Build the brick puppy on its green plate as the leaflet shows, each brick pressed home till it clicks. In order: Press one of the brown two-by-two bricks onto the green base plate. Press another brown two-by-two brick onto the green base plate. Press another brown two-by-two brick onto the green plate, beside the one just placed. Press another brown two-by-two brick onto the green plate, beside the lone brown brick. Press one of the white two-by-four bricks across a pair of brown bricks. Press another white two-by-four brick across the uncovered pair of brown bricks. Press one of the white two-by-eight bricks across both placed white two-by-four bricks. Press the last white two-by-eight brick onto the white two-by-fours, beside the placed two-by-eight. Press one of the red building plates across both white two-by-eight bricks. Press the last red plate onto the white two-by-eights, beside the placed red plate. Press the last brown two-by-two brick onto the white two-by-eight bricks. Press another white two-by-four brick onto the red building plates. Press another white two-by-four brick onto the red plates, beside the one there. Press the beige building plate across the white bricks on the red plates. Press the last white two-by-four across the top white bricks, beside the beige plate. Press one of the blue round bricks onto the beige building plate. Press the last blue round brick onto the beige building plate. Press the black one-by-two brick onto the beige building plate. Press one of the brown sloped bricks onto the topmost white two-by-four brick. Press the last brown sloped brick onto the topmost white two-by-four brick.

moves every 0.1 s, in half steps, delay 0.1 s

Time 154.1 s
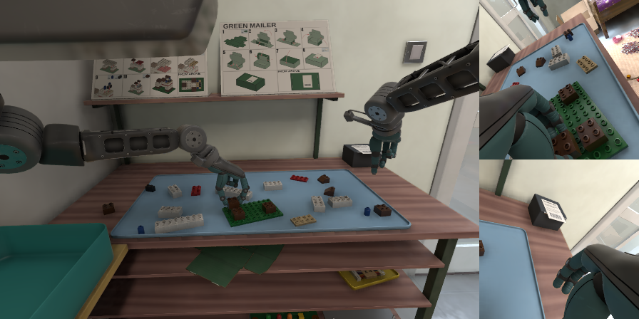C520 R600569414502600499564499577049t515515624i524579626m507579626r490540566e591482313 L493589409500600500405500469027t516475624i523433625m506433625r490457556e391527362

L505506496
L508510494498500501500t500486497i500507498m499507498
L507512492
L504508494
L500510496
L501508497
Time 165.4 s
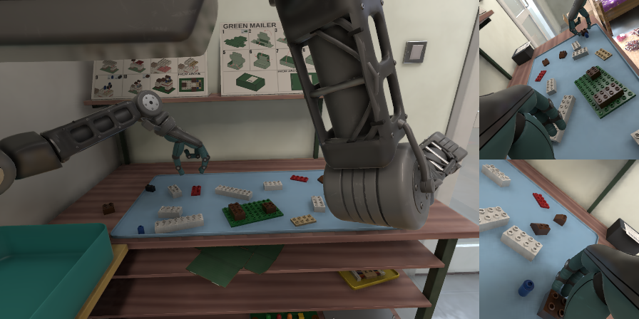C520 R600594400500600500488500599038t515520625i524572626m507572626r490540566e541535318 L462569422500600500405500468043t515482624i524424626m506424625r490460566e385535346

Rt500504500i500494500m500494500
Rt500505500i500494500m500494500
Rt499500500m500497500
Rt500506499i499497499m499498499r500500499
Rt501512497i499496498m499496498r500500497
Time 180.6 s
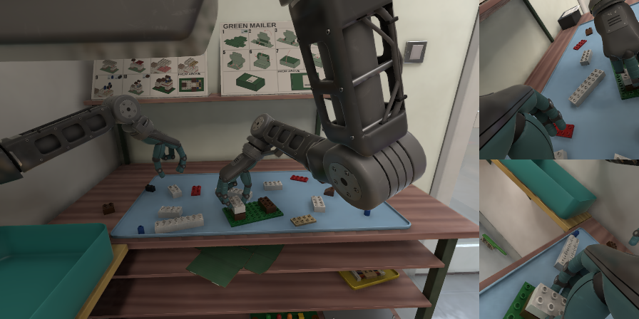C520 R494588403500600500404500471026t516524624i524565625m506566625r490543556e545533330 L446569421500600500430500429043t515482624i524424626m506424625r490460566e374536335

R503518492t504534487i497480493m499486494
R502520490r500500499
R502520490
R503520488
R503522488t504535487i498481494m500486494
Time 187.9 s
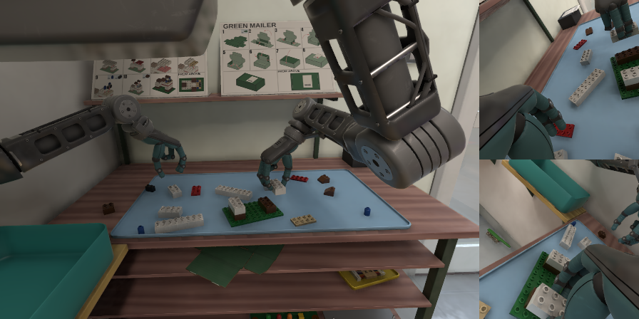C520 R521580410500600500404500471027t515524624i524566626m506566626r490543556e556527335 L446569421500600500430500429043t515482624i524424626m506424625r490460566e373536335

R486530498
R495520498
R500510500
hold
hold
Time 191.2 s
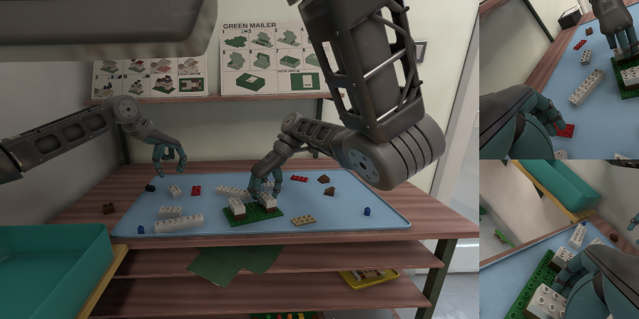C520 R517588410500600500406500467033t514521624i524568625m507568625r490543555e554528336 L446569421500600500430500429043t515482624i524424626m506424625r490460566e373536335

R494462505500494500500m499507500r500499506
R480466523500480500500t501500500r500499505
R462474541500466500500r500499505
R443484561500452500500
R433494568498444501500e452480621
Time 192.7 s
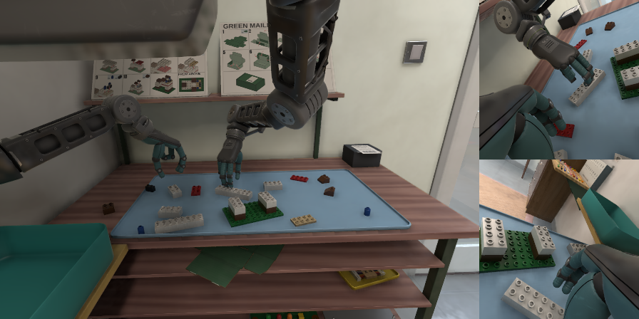C520 R492587436501600499457500410050t515514624i524579625m506579625r490540566e530515382 L446569421500600500430500429043t515482624i524424626m506424625r490460566e373536335

hold
R500508496
R498518492501502502500
R499532489
R499536494
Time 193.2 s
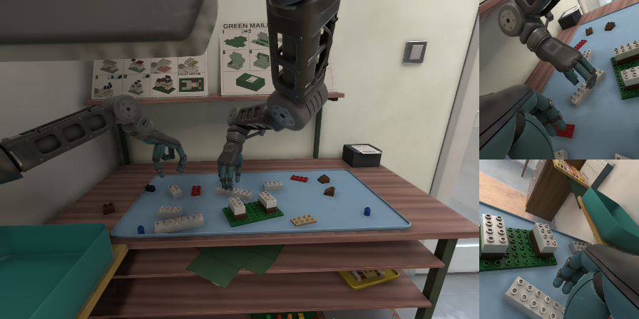C520 R492590435500600500456500410050t515514624i524579625m506579625r490540566e530516381 L446569421500600500430500429043t515482624i524424626m506424625r490460566e373536335

R499528498
R499516503
hold
hold
hold
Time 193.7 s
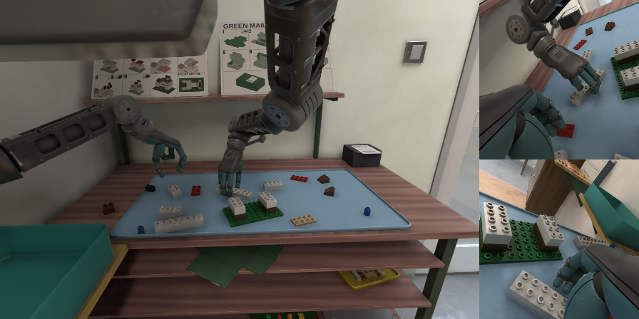C520 R492594435500600500457500410050t515514624i524579625m506579625r490540566e528516382 L446569421500600500430500429043t515482624i524424626m506424625r490460566e373536335

R500502500t500505500i500495500m500495500
R500506500
Rt500505500i500495500m500495500
Rt500504500i500496500m500496500
Rt500503500i500496500m500496500
Rt500503500i500496500m500496500
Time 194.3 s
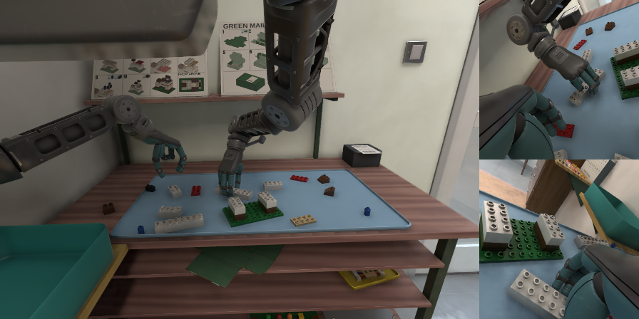C520 R492595435500600500457500410038t515520624i524573625m506572625r490540566e527516382 L446569421500600500430500429043t515482624i524424626m506424625r490460566e373536335

Rt500503500i500496500m500496500
Rt500504500i500496500m500496500
Rt500504500i500496500m500495500
Rt499500500i499500500m500499500
Rt500506499i499498500m500498499r500500499
Rt501513497i499495499m500495498r500500497
Rt501518496i499492498m499493497
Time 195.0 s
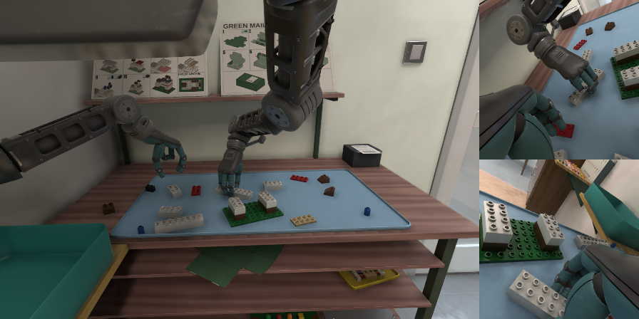C520 R492595435500600500457500410029t515524624i524567625m506567625r490540565e527516382 L446569421500600500430500429043t515482624i524424626m506424625r490460566e373536335

R500492500t501516496r500500497
R499476498t501517496i499491498m500491497r500500497
R502454499501502502500m500491497
R502434499501506502500r500500497
R505432491500520500500
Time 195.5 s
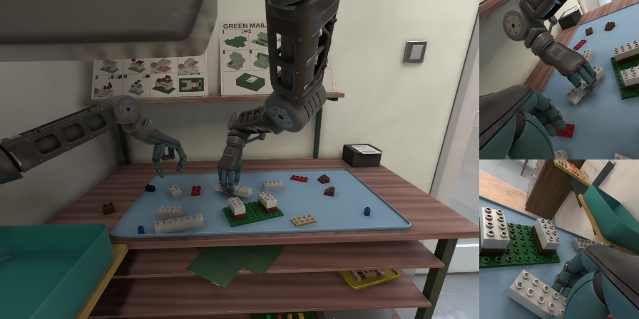C520 R492589435500600500456500410027t515525624i524567625m506567625r490541560e532516380 L446569421500600500430500429043t515482624i524424626m506424625r490460566e373536335

R508448480500540500500r500501497
R514468473498554501500
R516482470498560501500
R516490472498560501500r500501499
R513496472500560500500
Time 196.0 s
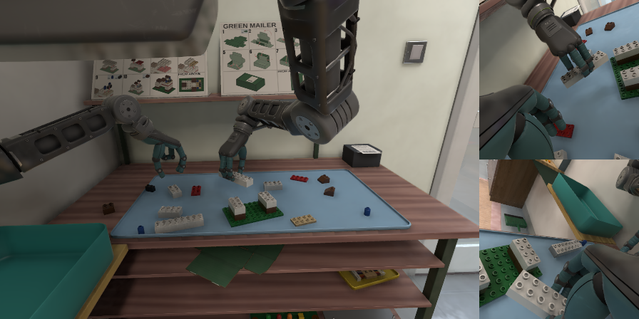C520 R495578430500600500425500434027t515525624i524567625m506566625r490542557e544522366 L446569421500600500430500429043t515482624i524424626m506424625r490460566e373536335

R513498472500560500500
R515498471500560500500
R516500472500560500500
R515500471500560500500
R513502472501558502500
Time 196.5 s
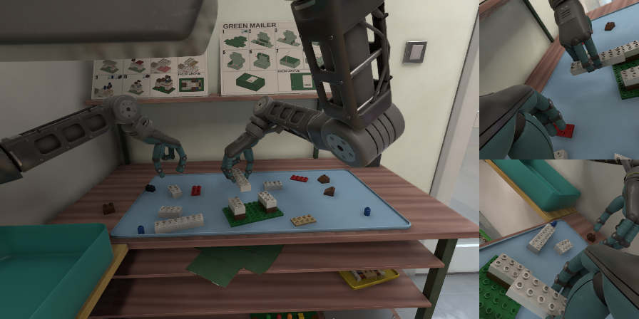C520 R498578423501600500402501480027t515525624i524567625m506566625r490542556e553527346 L446569421500600500430500429043t515482624i524424626m506424625r490460566e373536335

R513500472501558502500
R515500471500560500500
R515500471500560500500e499508411
R513502472500560500500
R512502470500560500500
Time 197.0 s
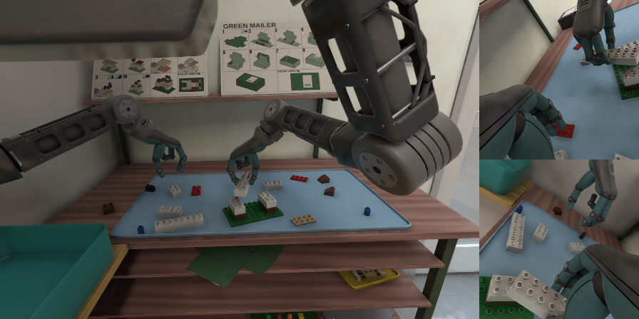C520 R502578415500600500405500532027t515525624i524567625m506566625r490542556e554529324 L446569421500600500430500429043t515482624i524424626m506424625r490460566e373536335

R513502472500560500500
R513500472500558500500
R513502472500558500500e450508415
R512502470500558500500
R511504472500556500500
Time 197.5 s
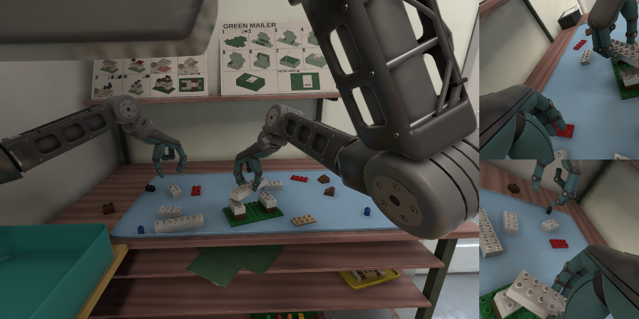C520 R505578408500600500434500575027t515525624i524567625m506566625r490542556e545530303 L446569421500600500430500429043t515482624i524424626m506424625r490460566e373536335

R511502477500548500500
R509502482500540500500
R508504485500530500500e475494467
R504506489500520500500e496492482
R504508494499510498500e503496492
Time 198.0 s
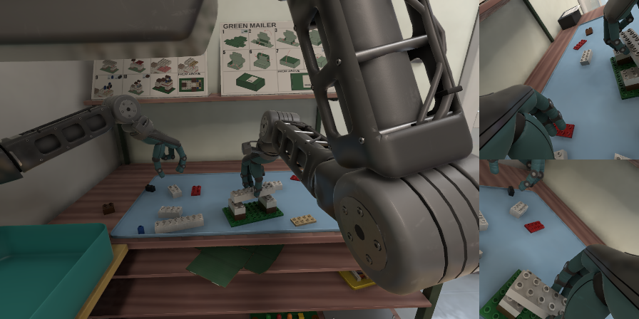C520 R507579403500600500465500593027t515525624i524567625m506566625r490542556e535529293 L446569421500600500430500429043t515482624i524424626m506424625r490460566e373536335

R500504500501506497500e496500497
R498504501e497500499
R498500501500500500500
hold
hold
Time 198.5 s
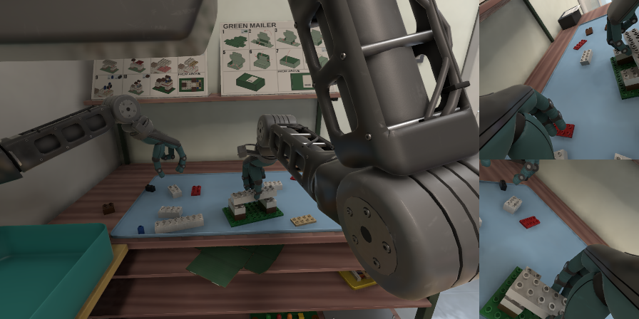C520 R508580402501600500468500595027t515525624i524567625m506566625r490542556e535529292 L446569421500600500430500429043t515482624i524424626m506424625r490460566e373536335

R501506502501500502500
R502512504501498502500
R504514503
R501510502
R500508500
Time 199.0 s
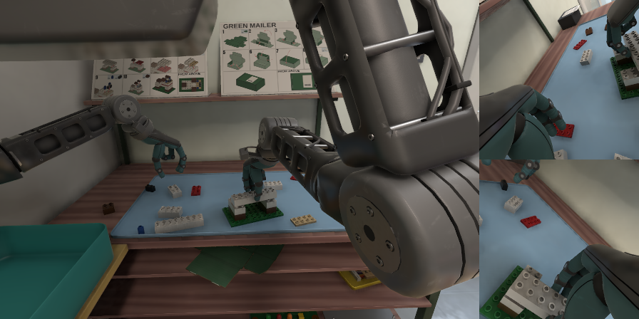C520 R508582403500600500467500594027t515525624i524567625m506566625r490542556e535529293 L446569421500600500430500429043t515482624i524424626m506424625r490460566e373536335

R500506500
R500504500
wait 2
R499504498t502526492i499487496m499488496r500501500
R500510496t503533488i498484494m499485494
R501514493
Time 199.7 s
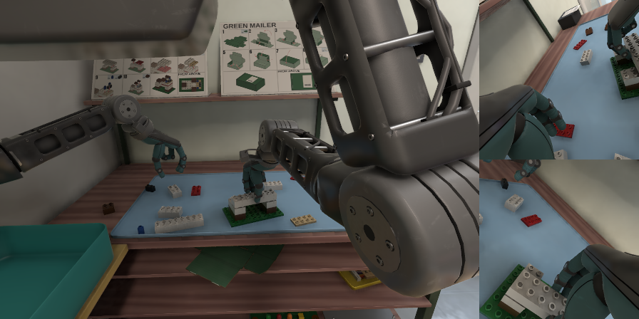C520 R508583403500600500467500594026t515525624i524566625m506566625r490543556e535529293 L446569421500600500430500429043t515482624i524424626m506424625r490460566e373536335

R502518490t503534487i498483494m500484494
R502520490
R501520488
R500522487
R500524487
